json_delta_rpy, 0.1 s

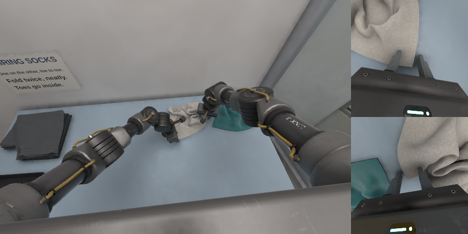R 644 -238 818, 23 -2 -97, 32 95 6, 40. L 527 -56 816, 10 -33 -94, -99 -13 -6, 41. Base. Head -6 56. Camera 120 -7 1623, 56 -6 -83, -10 -99 0

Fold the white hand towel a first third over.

{"right": {"position": {"x": 0.1, "y": 0.2, "z": -0.8}}}
